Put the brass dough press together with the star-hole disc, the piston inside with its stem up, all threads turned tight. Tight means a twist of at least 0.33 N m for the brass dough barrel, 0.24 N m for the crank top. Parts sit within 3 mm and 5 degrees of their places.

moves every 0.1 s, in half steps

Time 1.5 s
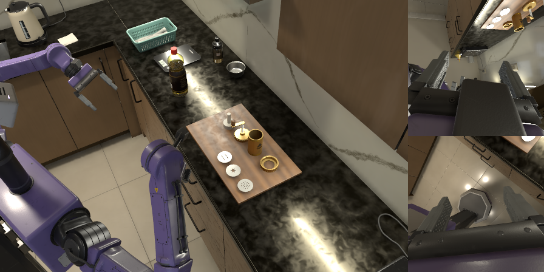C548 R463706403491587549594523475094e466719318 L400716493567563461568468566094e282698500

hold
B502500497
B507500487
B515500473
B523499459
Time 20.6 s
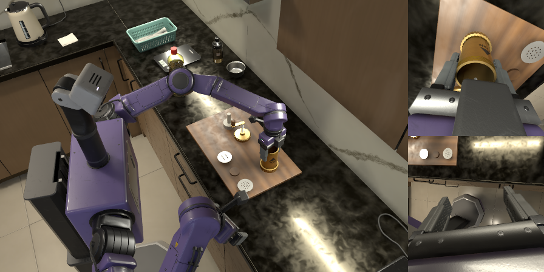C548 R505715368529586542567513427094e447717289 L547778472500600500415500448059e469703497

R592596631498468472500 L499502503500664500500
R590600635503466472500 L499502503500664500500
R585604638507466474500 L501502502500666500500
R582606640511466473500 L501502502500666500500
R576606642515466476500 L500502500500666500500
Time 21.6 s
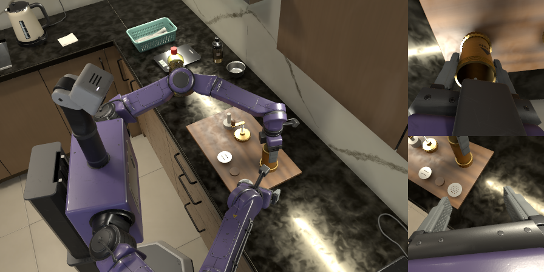C548 R533754419531567567592497460094e475713307 L547778472500600500497500600059e469705499

R547612649539478483500 L498502501501666502500
R543610647543482486500 L498502501500666500500
R537606641544486487500 L498502501500664500500
R531600633543490488500 L500502500500664500500
R525584613538494492500 L500502500501664502500
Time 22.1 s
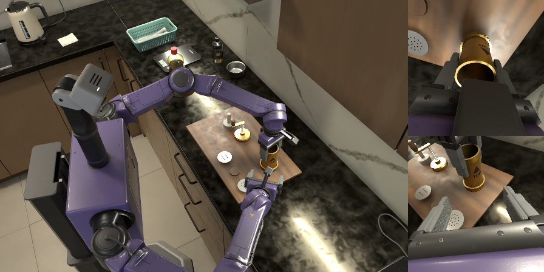C548 R540773445527545585596499470094e489728323 L547778472500600500585500553059e469706501

R518566589532496493500 L501502502501666502500
R513544556 L501502502501666502500
L498502501501666502500e502500499
R507510510506502498500 L498502501501664502500
L497502499501664502500
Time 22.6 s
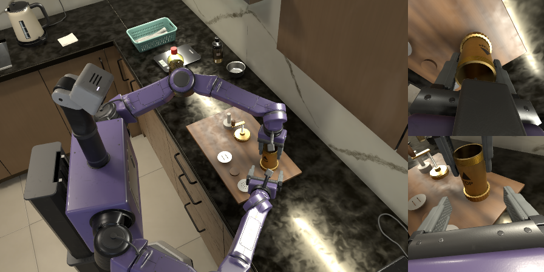C548 R542780454527535590596500471094e491743331 L547779473500600500588500453059e469707501

R501502502 L497502499501664502500
L498502501501658502500
L500502500501620502500
hold
hold
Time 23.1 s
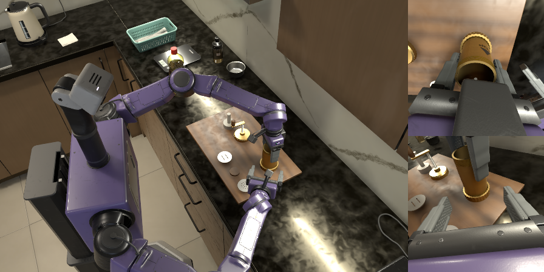C548 R542780455527534590596500471094e491743332 L547779473500600500527500404059e469708501

hold
hold
hold
L499504498500502500511
R501502502 L499502498500494500500
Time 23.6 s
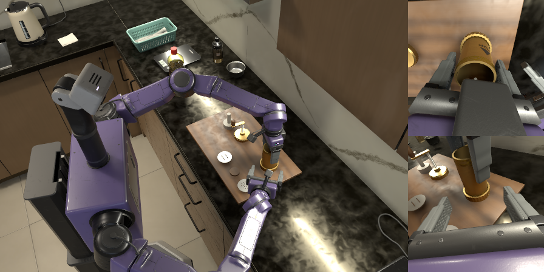C548 R542780455527534590596500471094e491743332 L547779473500600500524500403070e469708501

R505508518 L500500500500452500500
R509518539 L498496501500404500500
R517530565 L498496501500364500500
R522540584 L498498501500342500500
R526546593 L501498502500334500500e500492493
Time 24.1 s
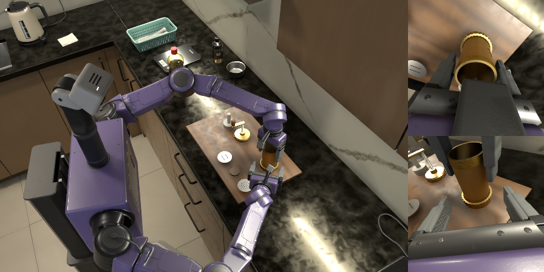C548 R544784464527534590596500471094e493746339 L547779473500600500578500438070e469708501

R525548592 L500498500500330500500
R519540572 L500498500500328500500
R512532547 L500498500500328500500
L500500500500328500500
R504510509502500499470 L500500500500328500500
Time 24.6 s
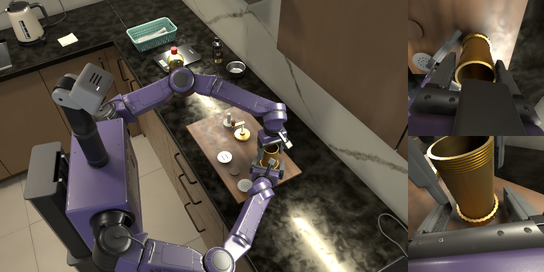C548 R547791475527534590596500471094e492754353 L547778473500600500595500530070e469706500

L499500498500328500500
L499500498500328500500
L499500498502328499500e500490493
L500500500502328499500
L501500502502328499500
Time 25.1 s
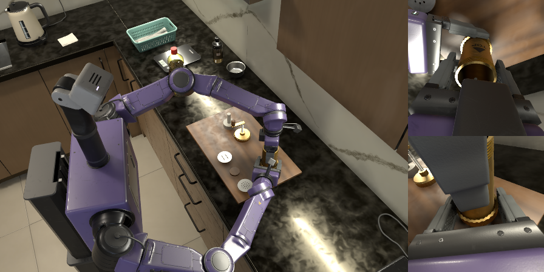C548 R547791475527534590596500471071e492756354 L547779473500600500507500600070e469706500

R500502500500500500490 L500500500500328500500
L500500500500328500500
L500500500500328500500
L500500500500328500500
L500500500500328500500e499490491
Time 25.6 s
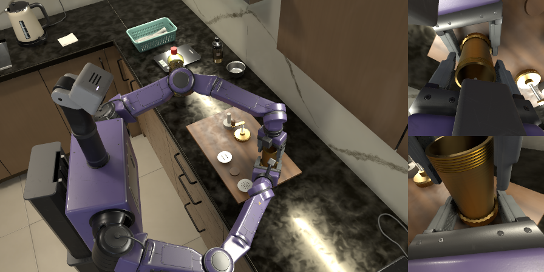C548 R547791475527533590596500471071e492756354 L547778472500600500415500552070e469705499

L501500502500328500500
L500500500500328500500
L500500500500328500500
L500500500500336500500
L500500500500378500500
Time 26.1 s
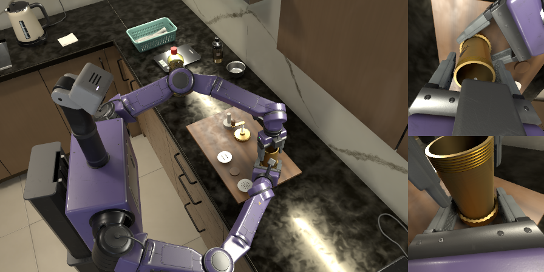C548 R547791475527533590596500471071e492756354 L547778473500600500413500450070e469703498

L500500500500424500500
hold
hold
hold
hold
hold
